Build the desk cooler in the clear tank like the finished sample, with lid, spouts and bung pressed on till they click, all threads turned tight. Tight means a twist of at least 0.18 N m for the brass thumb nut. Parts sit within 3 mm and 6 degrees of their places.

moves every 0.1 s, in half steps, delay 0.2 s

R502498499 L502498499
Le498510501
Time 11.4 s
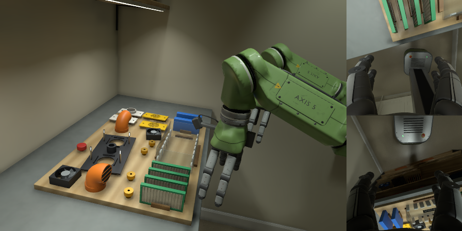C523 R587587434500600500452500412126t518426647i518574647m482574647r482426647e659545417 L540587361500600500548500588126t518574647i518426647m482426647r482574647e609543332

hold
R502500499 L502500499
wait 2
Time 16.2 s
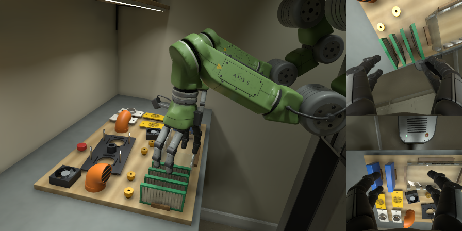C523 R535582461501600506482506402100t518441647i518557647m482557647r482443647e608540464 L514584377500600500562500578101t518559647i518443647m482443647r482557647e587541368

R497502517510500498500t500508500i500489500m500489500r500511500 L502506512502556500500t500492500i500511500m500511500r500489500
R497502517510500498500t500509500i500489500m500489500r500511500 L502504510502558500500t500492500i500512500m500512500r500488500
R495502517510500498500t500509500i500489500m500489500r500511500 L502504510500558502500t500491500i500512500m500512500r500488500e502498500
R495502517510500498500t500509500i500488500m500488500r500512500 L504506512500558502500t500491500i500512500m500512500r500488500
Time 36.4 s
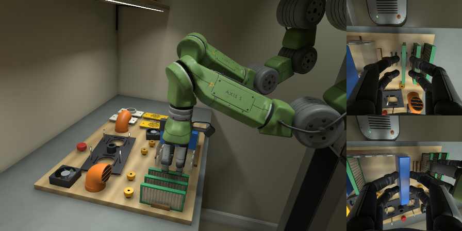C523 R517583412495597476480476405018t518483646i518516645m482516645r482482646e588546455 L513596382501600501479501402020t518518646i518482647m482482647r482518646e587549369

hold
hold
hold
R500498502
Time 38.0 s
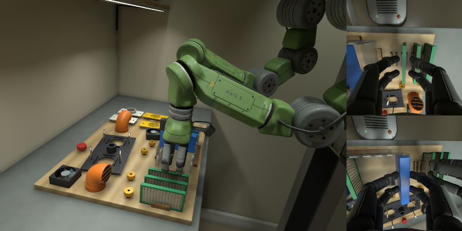C523 R516588413494596472480471406018t518483646i518516645m482516645r482483646e589549456 L513596382501600501479501402020t518518646i518482647m482482647r482518646e587549369

R502528502
R504524499
R504526499
R502528502
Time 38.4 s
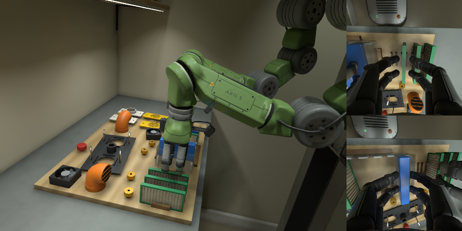C523 R516596413494596472480472406018t518483646i518516645m482516645r482483646e591552457 L513596382501600501479501402020t518518646i518482647m482482647r482518646e587549369

R502518502
hold
hold
hold
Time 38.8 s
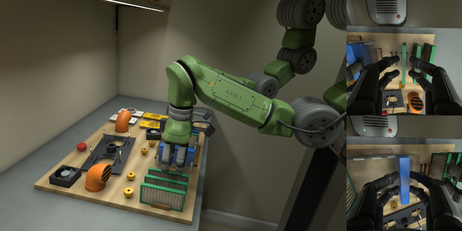C523 R516600413494596472480471406018t518483646i518516645m482516645r482483646e591554457 L513596382501600501479501402020t518518646i518482647m482482647r482518646e587549369

hold
L501510504i500502499m500502499r500499500
L501520504t500495498i500508497m500509497r500493497
L501526504t500498500i500502500m500502500r500498500
L502524502t500497499i500504499m500504499r500496499
L502514502t500492498i500512496m500512496r500488496
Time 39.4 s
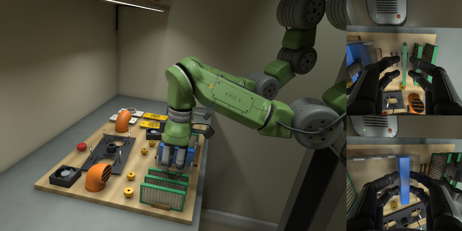C523 R516600413494596472480471406018t518483646i518516645m482516645r482483646e591554457 L513598382501600501479501402016t518517646i518485646m482484646r482516646e587550369

Lt500499500i500502500m500502500r500499500
Lt500503502i500495502m500495502r500504502
Li500493502m500494502r500505502
Li500495501
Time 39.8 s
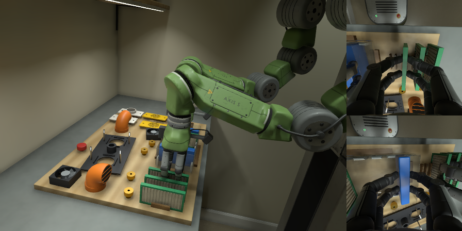C523 R516600413494596472480471406018t518483646i518516645m482516645r482483646e591554457 L513602383501600500479501402007t518513645i518490645m482489645r482512645e587551369

Rt500517492i500480492r500524489 Li500499500m500499500r500501500
R502500500t500509497i500490497m500490497r500513496 Lt500495500i500505500m500505500r500495500
Rt500500501i500499500m500499500r500501500 Li500505500
Rt500499500i500501500m500501500r500499500 Lt500494500i500505500m500505500r500495500
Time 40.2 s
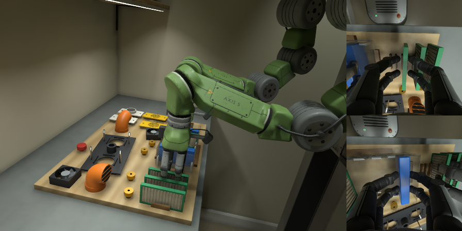C523 R516600413494596472480471406018t518483646i518516645m482516645r482483646e591554457 L513602383501600501479501402016t518516647i518484646m482484647r482516647e587551369

Rt500499499i500502500m500502500r500499499 L502500500t500499500i500505500m500506500r500495500
R502498502t500498499r500498499 Lt500498499i500502499m500503499r500498499
Rt500498500i500503500m500503500r500498500 Lt500494497i500508496m500509496r500492496
Rr500498500 Lt500489495i500513494m500514493r500486493
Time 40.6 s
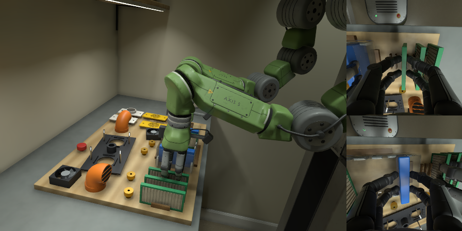C523 R516600413494596472480471406021t518481646i518518646m482518646r482481647e591554457 L513602383501600501479501402008t518511647i518488647m482488647r482512647e587551369

Rt500499500 Lt500487494i500516493m500517492r500483492
hold
Ri500502500m500502500
R503490504 Lt500489495i500516493
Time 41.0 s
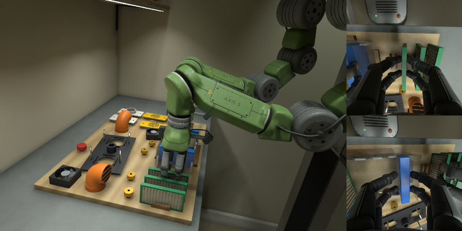C523 R516600413494596472480471406025t518479646i518520646m482520646r482479646e591554457 L513602383501600501479501402005t518510646i518489646m482490646r482510646e587551369

R504474514502500500500
R510462537504500499500r500499500 L502486502
R515460568508500499500t500499500i500501500 L505464503
R521466592512500496500m500501500 L506440511500498502500
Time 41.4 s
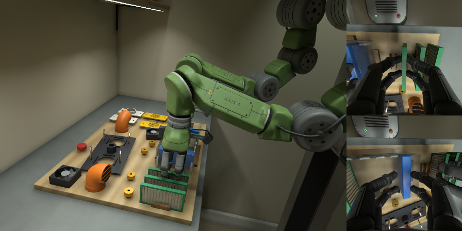C523 R517597415494596473480472406027t518479646i518521646m482521646r482479646e591553458 L513602382501600501479501402005t518510646i518489646m482490646r482510646e587551369

R525472603514500496500i500501501m500501501 L508424525
R526480609515500495500m500501501 L513422542500500502500
R524486612516500497500r500499500 L518434562501500504500
R524488610516500497500 L521452578501500506500
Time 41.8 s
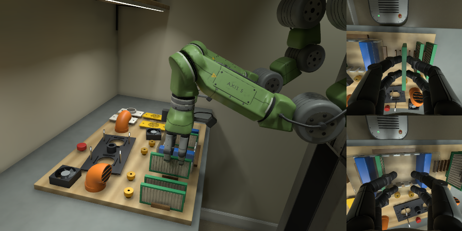C523 R522590438496598481480481404029t518478646i518523647m482523647r482478646e597549462 L514587388499600501480501402005t518510646i518489646m482490646r482510646e587544369

R524490610515500495500 L522470588501500506500e497492509
R524492610515500495500 L523486594501500506500
R524494610515500495500 L523498595503500508500
R524496601515500495500 L522506588503500508500
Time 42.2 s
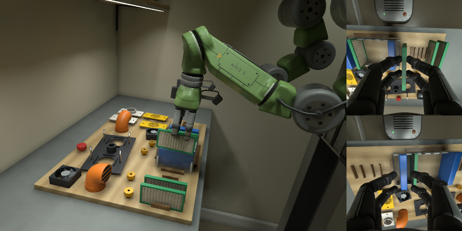C523 R526588458498599490479489403029t518478646i518523647m482523647r482477646e601546464 L518580403495600501480500402005t518510646i518489646m482490646r482510646e587541370

R522496588514500496500 L520508572
R516498560510500498500 L514508546503502504500
R509500529 L507504521
hold
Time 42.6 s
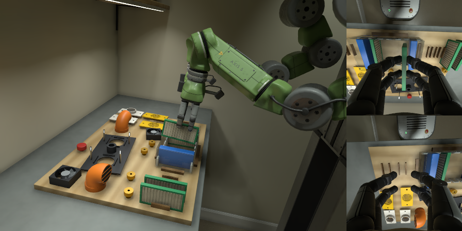C523 R530587478500600498479498402029t518478646i518523647m482523647r482477646e603543466 L522581420491600501480499402005t518510646i518489646m482490646r482510646e585542373

hold
hold
L502498498
hold
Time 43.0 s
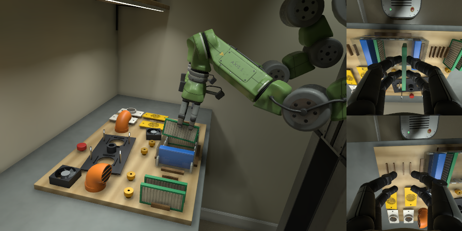C523 R530587480500600500479500402029t518478646i518523647m482523647r482477646e604542466 L522582421490599502480500402005t518510646i518489646m482490646r482510646e585542374

L501500496500500498500
L503502491501502496500
L503508493501502496500
L503512495
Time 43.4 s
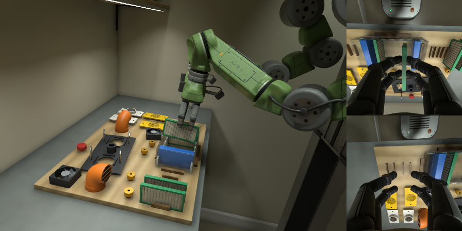C523 R530587480500600500479500402029t518478646i518523647m482523647r482477646e604542466 L522582421491600502480500402005t518510646i518489646m482490646r482510646e585542374

L504512497
L508510499
L506512499500500498500
L502514500499500496500
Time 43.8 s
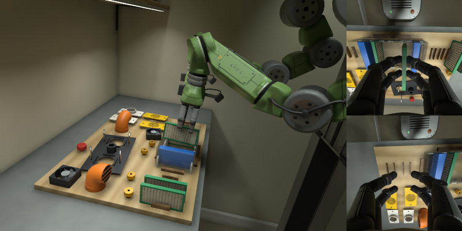C523 R530587480500600500479500402029t518478646i518523647m482523647r482477646e604542466 L522584420492600503479501402005t518510646i518489646m482490646r482510646e586543373

L496520501498500490500
L494524501498500486500
L494524501498500486500
L496522499498500490500
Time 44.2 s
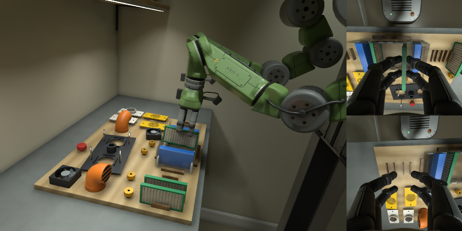C523 R530587480500600500479500402029t518478646i518523647m482523647r482477646e604542466 L522588420497600502479501402005t518510646i518489646m482490646r482510646e585543374

L500520498
L502518500
L502512500
hold
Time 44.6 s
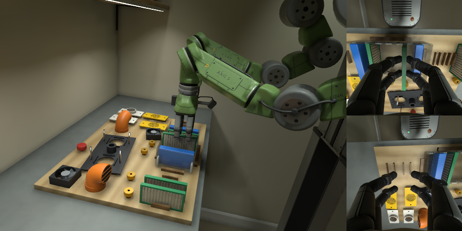C523 R530587480500600500479500402029t518478646i518523647m482523647r482477646e604542466 L521593420503600501479502402005t518510646i518489646m482490646r482510646e581544376

hold
hold
L502512498
L502526498
L502530500
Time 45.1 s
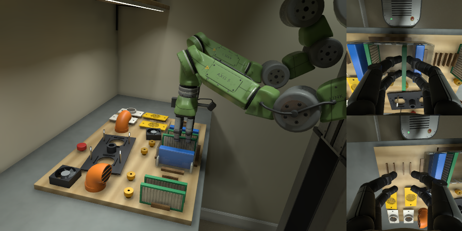C523 R530587480500600500479500402029t518478646i518523647m482523647r482477646e604542466 L521594421503600501479502402005t518510646i518489646m482490646r482510646e581544376

L502526500
L502516500
hold
hold
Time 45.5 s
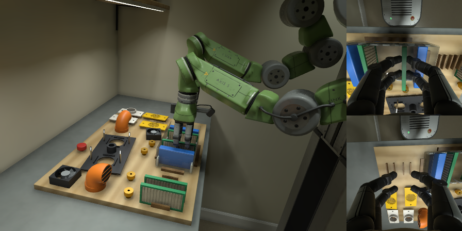C523 R530587480500600500479500402029t518478646i518523647m482523647r482477646e604542466 L521600420503600501479502402005t518510646i518489646m482490646r482510646e582547376

hold
Lt500494498i500508497m500508497r500492497
Lt500499500i500501500m500501500r500499500
L502500498t500501500i500499500m500499500r500501500
Lt500501500i500499500m500499500r500501500
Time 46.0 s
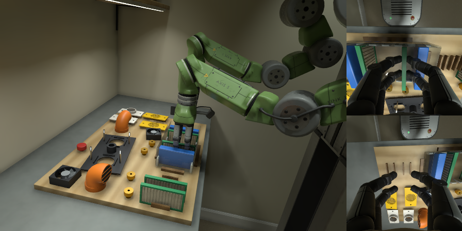C523 R530587480500600500479500402029t518478646i518523647m482523647r482477646e604542466 L521600421503600501479502402005t518510646i518489646m482490647r482511646e582547376

Lt500502499i500498499m500498499r500502499
Lt500503499i500498499m500498499r500503499
Lt500505500i500495500m500495500r500506500
Lr500507500
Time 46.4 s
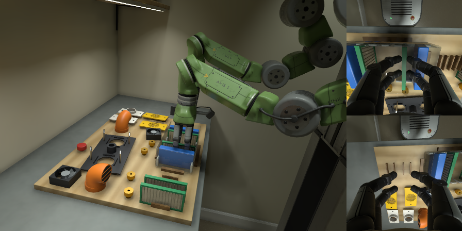C523 R530587480500600500479500402029t518478646i518523647m482523647r482477646e604542466 L521600420503600501479502402010t518512647i518487646m482487647r482512646e582547376

Lt500503500r500507501
Lr500507501
Lr500506502
L502500498r500506502
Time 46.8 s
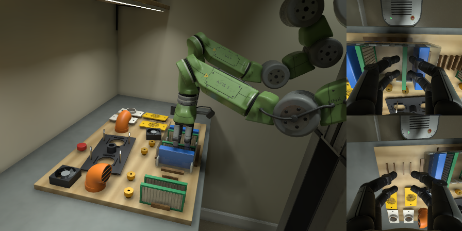C523 R530587480500600500479500402029t518478646i518523647m482523647r482477646e604542466 L521600421503600501479502402019t518517647i518483646m482483647r482516645e582547376

L502490498r500507502
L501472496500496500500
L498462486500478500500r500505502
R502498498 L494464473498450500500r500498500
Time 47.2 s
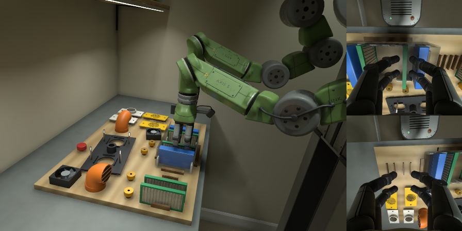C523 R530587480500600500479500402029t518478646i518523647m482523647r482477646e604542466 L521599421503600501479501402020t518518646i518482646m482483647r482520647e582547376

L490474463498428500500r500496499e503484491
L487484458498418500500r500495499e503490491
L487490456498414500500
L487494456498412498500
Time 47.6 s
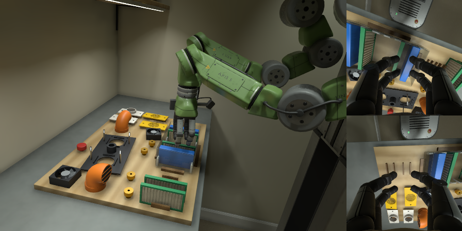C523 R530587480500600500479500402029t518478646i518523647m482523647r482477646e604542466 L519592414502600501525500403020t518518646i518482646m482483647r482519647e583543374

L487498456498414498500e503494491
L487500456496414501500e503502493
L489502455496414501500e503500493
L487502456498414500500e503500493
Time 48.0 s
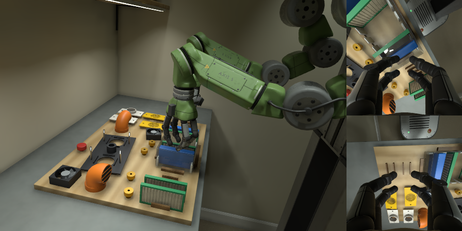C523 R530587480500600500479500402029t518478646i518523647m482523647r482477646e604542466 L516592405502600501573499431020t518518646i518482646m482483647r482518647e583541373

L487502456498412500500e501502494
L487504456496412503500
L487504456496412503500e501500496
L487504458498414500500e497502496
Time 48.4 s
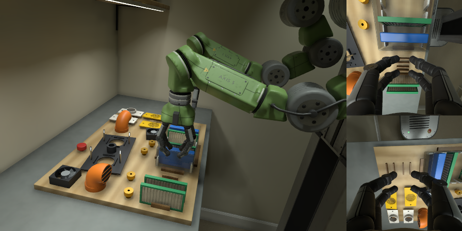C523 R530587480500600500479500402029t518478646i518523647m482523647r482477646e604542466 L513592396502600501599498488020t518518646i518482646m482483647r482518647e584541371

L487504458498414500500e497500496
L487506456498414502500e497498496
L487506456498414502500e497504494
L489506455498414502500e495504495
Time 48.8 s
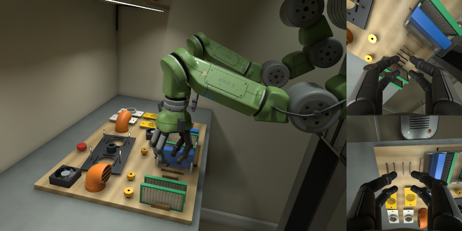C523 R530587480500600500479500402029t518478646i518523647m482523647r482477646e604542466 L509594386501600500583499556020t518518646i518482646m482483647r482518647e583541370

L487506458498414502500e493500495
L487506458498414502500
L491506467498434500500
L497502484500468500500
